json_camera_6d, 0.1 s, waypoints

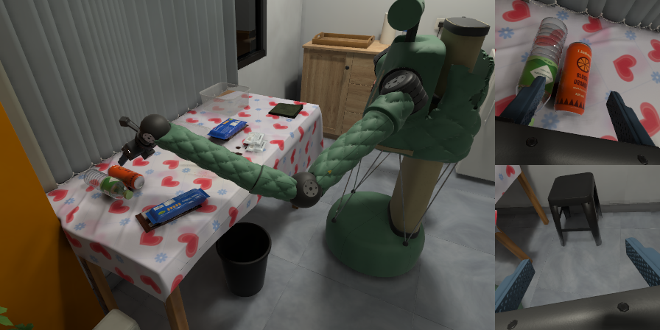R 938 -602 2058, -83 34 43, 20 -54 82, 110. L -401 -29 1057, -61 38 70, 53 -47 71, 74. Base. Camera 1430, -3 -84 -54
{"right": {"position": [0.938, -0.602, 2.058], "rotation": [-0.513, -0.771, -0.377, 0.204, -0.536, 0.819], "gripper": 0.110}, "left": {"position": [-0.401, -0.029, 1.057], "rotation": [-0.598, -0.797, -0.087, 0.525, -0.472, 0.708], "gripper": 0.074}, "base": [0.000, 0.000, 0.000]}

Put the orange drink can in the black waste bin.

{"right": {"position": [0.938, -0.602, 2.058], "rotation": [-0.511, -0.771, -0.381, 0.199, -0.537, 0.820], "gripper": 0.110}, "left": {"position": [-0.399, 0.005, 1.083], "rotation": [-0.599, -0.796, -0.087, 0.525, -0.472, 0.708], "gripper": 0.074}, "base": [0.000, 0.000, -0.001]}
